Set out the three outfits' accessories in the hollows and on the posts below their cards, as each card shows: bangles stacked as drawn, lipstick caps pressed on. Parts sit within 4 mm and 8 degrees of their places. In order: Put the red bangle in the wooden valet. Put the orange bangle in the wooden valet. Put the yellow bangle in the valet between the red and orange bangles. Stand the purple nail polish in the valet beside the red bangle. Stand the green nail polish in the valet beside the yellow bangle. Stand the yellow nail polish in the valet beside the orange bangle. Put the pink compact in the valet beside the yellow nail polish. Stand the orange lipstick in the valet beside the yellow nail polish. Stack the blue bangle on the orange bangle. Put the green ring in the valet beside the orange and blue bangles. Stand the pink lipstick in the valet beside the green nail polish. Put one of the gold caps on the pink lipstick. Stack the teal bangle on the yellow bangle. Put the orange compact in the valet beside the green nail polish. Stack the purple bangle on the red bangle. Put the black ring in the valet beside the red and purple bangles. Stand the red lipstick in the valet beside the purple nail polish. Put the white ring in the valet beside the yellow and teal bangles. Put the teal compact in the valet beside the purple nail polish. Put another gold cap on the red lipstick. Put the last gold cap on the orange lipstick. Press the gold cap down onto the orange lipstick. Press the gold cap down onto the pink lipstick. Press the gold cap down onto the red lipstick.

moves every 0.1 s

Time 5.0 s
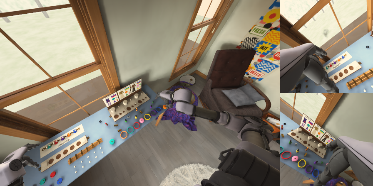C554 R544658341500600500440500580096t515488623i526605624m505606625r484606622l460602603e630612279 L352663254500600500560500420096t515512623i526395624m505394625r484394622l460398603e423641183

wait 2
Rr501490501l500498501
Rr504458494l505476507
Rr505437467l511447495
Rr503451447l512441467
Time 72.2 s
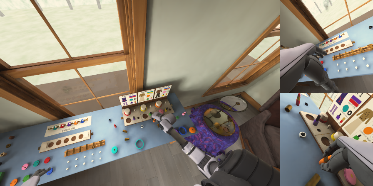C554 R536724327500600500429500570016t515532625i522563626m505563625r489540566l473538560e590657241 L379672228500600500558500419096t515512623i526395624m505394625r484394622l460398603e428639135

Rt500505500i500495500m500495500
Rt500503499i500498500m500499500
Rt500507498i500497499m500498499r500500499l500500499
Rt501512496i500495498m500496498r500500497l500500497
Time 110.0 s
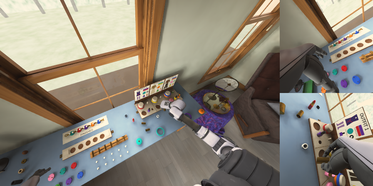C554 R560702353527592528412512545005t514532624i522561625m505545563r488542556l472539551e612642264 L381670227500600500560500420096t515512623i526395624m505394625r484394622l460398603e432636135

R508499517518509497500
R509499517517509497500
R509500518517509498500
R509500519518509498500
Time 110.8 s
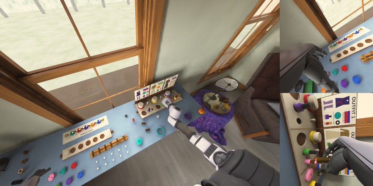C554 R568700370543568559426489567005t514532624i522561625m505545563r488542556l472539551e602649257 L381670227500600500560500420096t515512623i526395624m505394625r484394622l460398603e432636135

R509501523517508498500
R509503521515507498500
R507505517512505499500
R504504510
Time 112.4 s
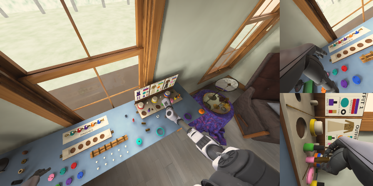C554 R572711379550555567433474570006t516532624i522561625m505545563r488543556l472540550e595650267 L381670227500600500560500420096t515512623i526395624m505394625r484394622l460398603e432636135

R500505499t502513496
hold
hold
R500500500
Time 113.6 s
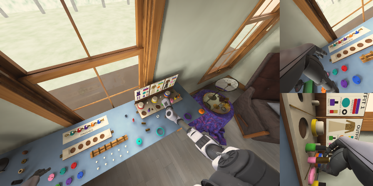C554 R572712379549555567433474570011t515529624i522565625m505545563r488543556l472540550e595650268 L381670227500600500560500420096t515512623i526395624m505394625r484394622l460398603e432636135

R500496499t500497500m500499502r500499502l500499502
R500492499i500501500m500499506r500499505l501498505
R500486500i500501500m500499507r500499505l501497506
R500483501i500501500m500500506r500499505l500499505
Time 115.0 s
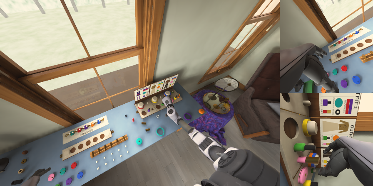C554 R572704379549555567433474570043t515510627i524587629m505550601r489540566l473538559e598649265 L381670227500600500560500420096t515512623i526395624m505394625r484394622l460398603e432636135

Rt500478496i502519496m500554524
Rm500533505
Rm500515500
Rm500506500
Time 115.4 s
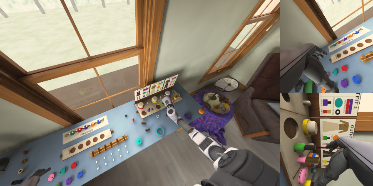C554 R572704379549555567433474570096t515488623i526605625m505603625r489540566l473538559e598649265 L381670227500600500560500420096t515512623i526395624m505394625r484394622l460398603e432636135

hold
hold
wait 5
R496501488498502503500t500507502i500498501m500498500
R492503475495505507500t500510502i499495501m500495500
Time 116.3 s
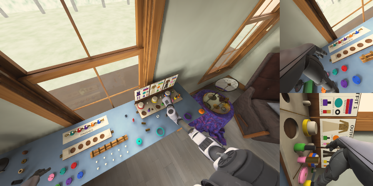C554 R572704378549556566434474571096t515489623i526604625m505606625r489540566l473538559e598650264 L381670227500600500560500420096t515512623i526395624m505394625r484394622l460398603e432636135

R487506462493508511500m500495500
R485506458492510512500i500496500m500495500
R486505458491511513500i500496500m500495500
R486505459490511514500t500499500i500501500m500499500
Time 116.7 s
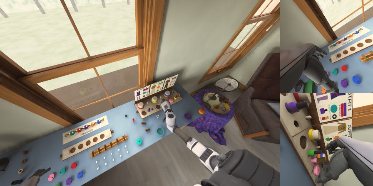C554 R566707361546571553449473582085t515498625i525597626m505599625r489540566l473538559e596653250 L381670227500600500560500420096t515512623i526395624m505394625r484394622l460398603e432636136

R487506460490511515500t500505500i500499500m500498500r500500499
R487506461490511514500t500500499i500499500r500501500
R488505462490511514500t500499500i500500499r500500501
R488505462491511514500t500504500i500497500m500495500r500500499l500500499
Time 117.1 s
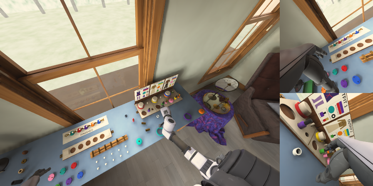C554 R560710344536587535468477592083t515498624i525597626m505597625r489540566l473538559e592655237 L381670227500600500560500420096t515512623i526395624m505394625r484394622l460398603e432636136

R489505462491511514500t500499500i500499500m500499500r500499500l500500501
R488506461490511514500r500500501
R488507462490510514500r500500501
R488508460490510515500
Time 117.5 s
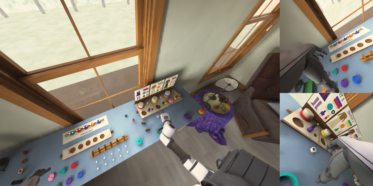C554 R555712327522596518486485598083t515498624i525596626m505596625r489540566l473538560e589654226 L381670227500600500560500420096t515512623i526395624m505394625r484394622l460398603e432636136

R488510457490511515500
R488510458491510513500
R489512464492508511500
R491512472494506508500
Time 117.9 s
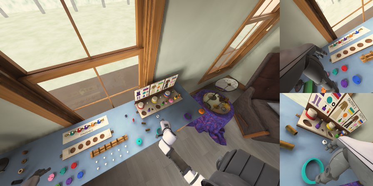C554 R550716311506600504501496600083t515498624i525596626m505596625r489540566l473538560e585652213 L381670227500600500560500420096t515512623i526395624m505394625r484394622l460398603e432636136

R495508485497504504500
R498503494
hold
hold
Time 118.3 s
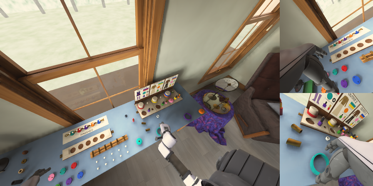C554 R548719305500600500506500600083t515498624i525596626m505596625r489540566l473538560e583651210 L381670227500600500560500420096t515512623i526395624m505394625r484394622l460398603e432636135

hold
hold
R500509501500499501500
R499518501t500501500i500499500m500498500
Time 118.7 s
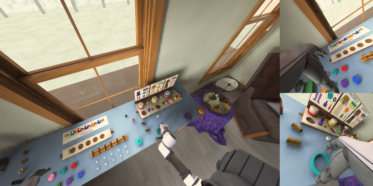C554 R548721305500600500505500600083t515498624i525596626m505596625r489540566l473538560e584651211 L381670227500600500560500420096t515512623i526395624m505394625r484394622l460398603e432636135

R499517501t500505500i500496500m500495500
R499510501m500495500
Rt500504500i500496500m500495500
Rt500504500i500496500m500495500
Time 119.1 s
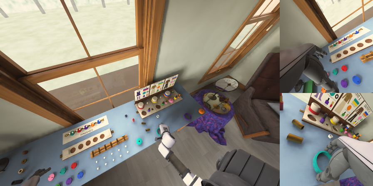C554 R548725306500600500505500600072t515503625i525591626m505590625r489540566l473538560e584652213 L381670227500600500560500420096t515512623i526395624m505394625r484394622l460398603e432636135

Rt500504500i500496500m500495500
Rt500504500i500496500m500495500
Rt500499500i500496500m500500501
Ri500496500m500501500
Rt500502500i500501500m500499500
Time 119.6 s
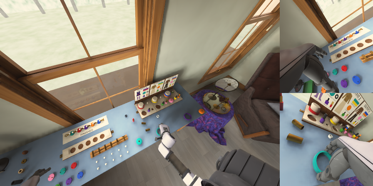C554 R548725306500600500505500600069t515503624i524586625m505588626r489540566l473538560e584652213 L381670227500600500560500420096t515512623i526395624m505394625r484394622l460398603e432636135

Rt501508500i500499500m500496499r500500499l500500499
Rt501513500i500497500m500494499r500500497l500500497
Rt500512500i500494500m500494499
R500499501t500512500i500493500m500493499r500500497l500500497
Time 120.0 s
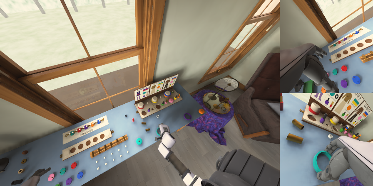C554 R548725306500600500505500600066t515506624i524587625m505587625r489540564l473538557e584652213 L381670227500600500560500420096t515512623i526395624m505394625r484394622l460398603e432636135

R499492509500502500500r500500497l500500498
R498483521500504500500t501512500r500500497l500500498
R497479538500506500500r500500497l500500498
R497480551500508500500
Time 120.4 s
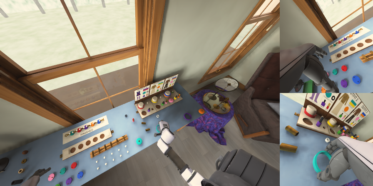C554 R547720314499600500510500600065t515506624i524586625m505587625r489540560l473538555e583654219 L381670227500600500560500420096t515512623i526395624m505394625r484394622l460398603e432636136

R496484557500510499500r500501497l500501498
R496486559500511499500
R496488558500511500500
R496489559500512500500r500501499l500501498
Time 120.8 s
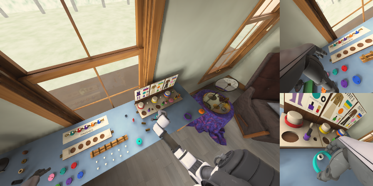C554 R545714337499600500525500597065t515506624i524586625m505587625r488541557l473539553e578658242 L381670227500600500560500420096t515512623i526395624m505394625r484394622l460398603e432636135

R496490559500512500500
R495490560500512499500
R496490560500512499500r500501499l500501499
R496490559501511500500
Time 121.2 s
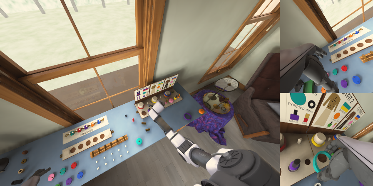C554 R544710362500600499541501591065t515506624i524586625m505587625r488542556l472540551e568656265 L381670227500600500560500420096t515512623i526395624m505394625r484394622l460398603e432636135

R496492557501510500500
R497494555500509500500
R496498545500507500500
R497502534501505499500
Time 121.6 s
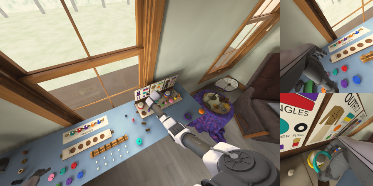C554 R542707385499600499553501585065t515506624i524586625m505587625r488543556l472540551e556646287 L381670227500600500560500420096t515512623i526395624m505394625r484394622l460398603e432636135

R499503517
hold
hold
R500502499
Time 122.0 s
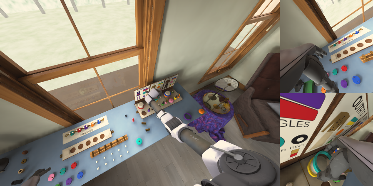C554 R542708389500600500555500584065t515506624i524586625m505587625r488543556l472540551e553643292 L381670227500600500560500420096t515512623i526395624m505394625r484394622l460398603e432636135

hold
hold
R500514500500500501500
R500527500
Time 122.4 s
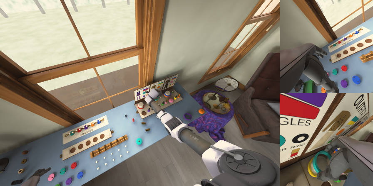C554 R542710389500600500554500584065t515506624i524586625m505587625r488543556l472540551e552642292 L381670227500600500560500420096t515512623i526395624m505394625r484394622l460398603e432636135

R500525500500500501500
R499512501
R500505500
hold
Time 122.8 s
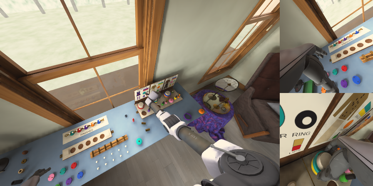C554 R541717389499600500554500584065t515506624i524586625m505587625r488543556l472540551e549640294 L381670227500600500560500420096t515512623i526395624m505394625r484394622l460398603e432636135

hold
hold
Rt501509500i500496500m500495500
R500501500t500503500i500499500m500498500
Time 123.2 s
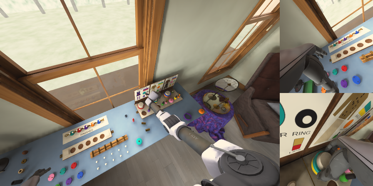C554 R542717389499600500554500584065t515506624i524586625m505587625r488543556l472540551e549640294 L381670227500600500560500420096t515512623i526395624m505394625r484394622l460398603e432636135

Rt500499500i500501500m500501500
hold
R500499500i500501500m500501500
R501496500t500499500i500501500m500501500
R504486499500501500500t500497500i500503500m500503500
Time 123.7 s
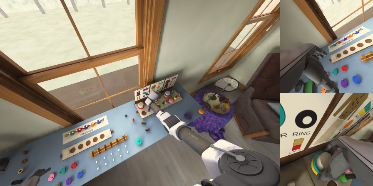C554 R542717389499600500554500584069t515504624i524588625m505588625r488543556l472540551e550640294 L381670227500600500560500420096t515512623i526395624m505394625r484394622l460398603e432636135

R511477498500502500500t500502500i500498500m500498500r500497510l501497509
R525474493500503500500i500499500m500499500
R540475489500505500500t501507500i500497500m500496500r500499507l500499506
R551483485499506500500t500502500m500498500r500500502l500500502
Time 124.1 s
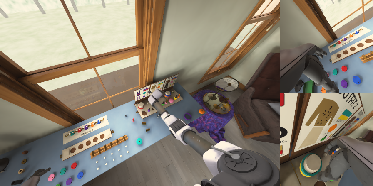C554 R551707387499600501558500581066t515506624i524587625m505587625r489540565l473538559e561646288 L381670227500600500560500420096t515512623i526395624m505394625r484394622l460398603e432636135

R554491486499506500500t500502500
R555497486500506500500r500500501
R556500485500507500500
R557503484500508500500
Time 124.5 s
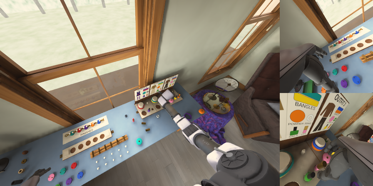C554 R571705382499600501564500577063t515508624i524586625m505586625r489540566l473538559e581647283 L381670227500600500560500420096t515512623i526395624m505394625r484394622l460398603e432636135

R556504485500508500500
R556504485499507500500
R557504484499507499500
R557505484500508499500
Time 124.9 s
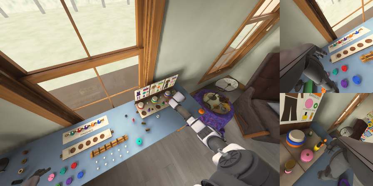C554 R598706374499600500573501568063t515508624i524586625m505586625r489540566l473538559e600643278 L381670227500600500560500420096t515512623i526395624m505394625r484394622l460398603e432636135

R555505485500508500500
R555505485500508500500
R556504485500507500500
R556505485500507500500
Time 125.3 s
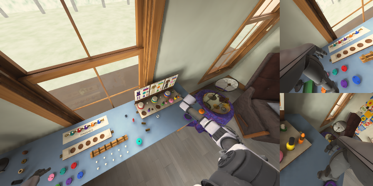C554 R621709368499600500580501560063t515508624i524586625m505586625r489540566l473538559e615635275 L381670227500600500560500420096t515512623i526395624m505394625r484394622l460398603e432636135

R555505485500507499500
R555506485500507499500
R554507485500507500500
R553510485500506500500
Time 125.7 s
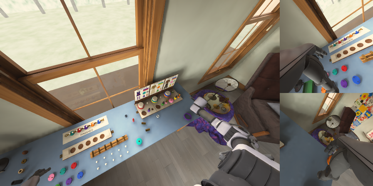C554 R644711362499600500586501551063t515508624i524586625m505586625r489540566l473538559e624627274 L381670227500600500560500420096t515512623i526395624m505394625r484394622l460398603e432636135

R550513486500506499500
R539517489500504499500
R525518493500503500500
R512513496
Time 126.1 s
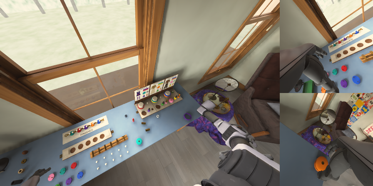C554 R661718358499600500589501546063t515508624i524586625m505586625r489540566l473538559e621629276 L381670227500600500560500420096t515512623i526395624m505394625r484394622l460398603e432636135

hold
hold
hold
hold
hold
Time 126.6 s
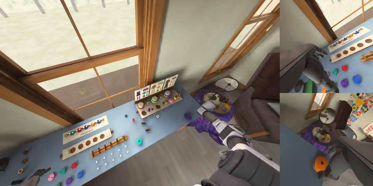C554 R662719357499600500589500545063t515508624i524586625m505586625r489540566l473538559e620630276 L381670227500600500560500420096t515512623i526395624m505394625r484394622l460398603e432636135

R499508500
R499514500500500499500t500502500i500498500m500498500
R499514500t500505500i500495500m500495500
R500510500m500495500
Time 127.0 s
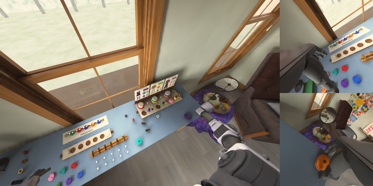C554 R661723357500600500589500545059t515510624i524584625m505584625r489540566l473538559e614634279 L381670227500600500560500420096t515512623i526395624m505394625r484394622l460398603e432636136

Rt500505500i500495500m500495500
R500501500t500504500i500495500m500495500
Rt500504500i500495500m500495500
Rt500504500i500495500m500495500
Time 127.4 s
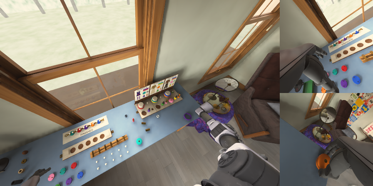C554 R661724357500600500589500545047t515515624i523577625m505578625r489540566l473538559e612634280 L381670227500600500560500420096t515512623i526395624m505394625r484394622l460398603e432636135

Rt500499500i500495500m500499500
Rt500501500i500499500
Rt500506499i500499499m500498499r500500499l500500499
Rt501512499i500497500m500495499r500500497l500500497
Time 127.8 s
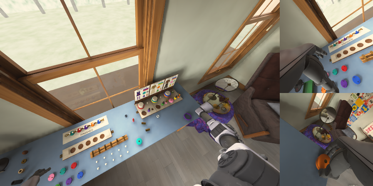C554 R661724357500600500589500545046t515515624i523576625m505576625r489540566l473538559e612634280 L381670227500600500560500420096t515512623i526395624m505394625r484394622l460398603e432636135

Rt501513498i500495499
Rt501511499m500494499r500500497l500500497
Rt501512499i499493499m500492499r500500497l500500498
Rr500500497l500500498
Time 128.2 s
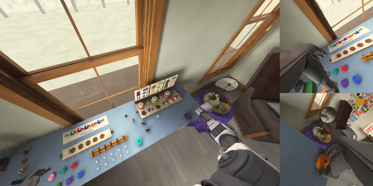C554 R661724357500600500589500545044t515516625i523575625m505576626r489540561l473538555e612634280 L381670227500600500560500420096t515512623i526395624m505394625r484394622l460398603e432636135

R498499500m500493498r500500497l500500498
R491493501500499500500
R481486503500497500500t501513498r500501497l500501498
R466482504500495500500
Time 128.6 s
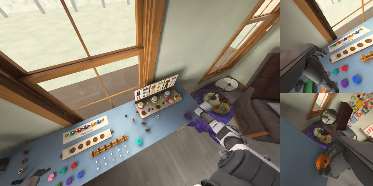C554 R656720358501600500588499548044t515516625i523575625m505575625r488541558l473538553e617633276 L381670227500600500560500420096t515512623i526395624m505394625r484394622l460398603e432636135

R454483505500493501500
R446484506499492501500r500501499l500501499
R444484507499491500500
R444484507500491500500
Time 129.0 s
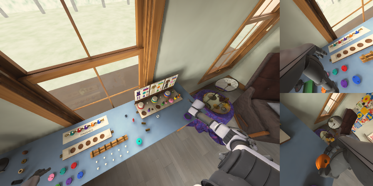C554 R634713360501600500582499557044t515516625i523575625m505575625r488542557l472539552e622631271 L381670227500600500560500420096t515512623i526395624m505394625r484394622l460398603e432636135

R445485506500491501500r500501499l500501499
R446486506500490501500
R446486507500490501500
R445485507500490500500
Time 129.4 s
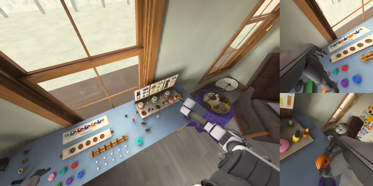C554 R611707362500600500573500568044t515516625i523575625m505575625r488543556l472540551e619634270 L381670227500600500560500420096t515512623i526395624m505394625r484394622l460398603e432636136

R445485507500490500500
R446485506499490501500
R447485506499490501500
R446485507500489500500
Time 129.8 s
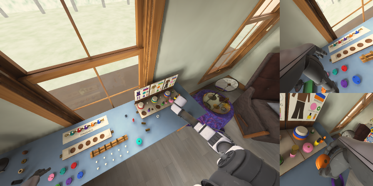C554 R589701365500600500563500578044t515516625i523575625m505575625r488543556l472540551e609642270 L382670227500600500560500420096t515512623i526395624m505394625r484394622l460398603e432636136

R445486507500490500500
R445486506500491501500
R447485506500491501500
R449487506500491500500
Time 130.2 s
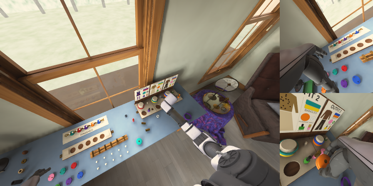C554 R566695367500600500551500586044t515516625i523575625m505575625r488543556l472540551e592649271 L381670227500600500560500420096t515512623i526395624m505394625r484394622l460398603e432636136

R454493505500492500500
R462506504500493500500
R469521503500494500500
R479538502500495500500
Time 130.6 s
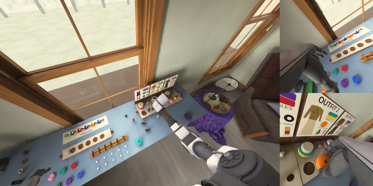C554 R551699369501600500543500590044t515516625i523575625m505575625r488543556l472540551e576653272 L381670227500600500560500420096t515512623i526395624m505394625r484394622l460398603e432636136

R488548501500495501500
R496547500
R500538500
R501522500501500500500
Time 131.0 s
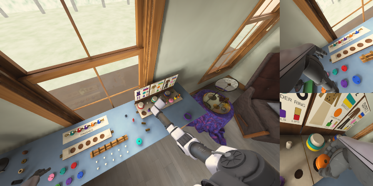C554 R549717369500600499539501592044t515516625i523575625m505575625r488543556l472540551e570654271 L381670227500600500560500420096t515512623i526395624m505394625r484394622l460398603e432636136

R500508500
hold
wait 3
R501499500
R501499501
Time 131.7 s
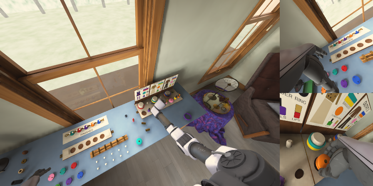C554 R549718369500600500539500592044t515516625i523575625m505575625r488543556l472540551e569654271 L381670227500600500560500420096t515512623i526395624m505394625r484394622l460398603e432636135

hold
hold
hold
R500506500
R500510500
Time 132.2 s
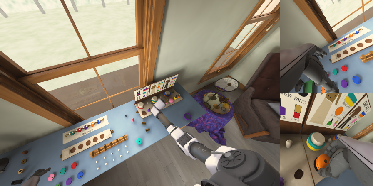C554 R550718369500600500539500592044t515516625i523575625m505575625r488543556l472540551e569654271 L381670227500600500560500420096t515512623i526395624m505394625r484394622l460398603e432636135

R499511500
R499508500
hold
hold
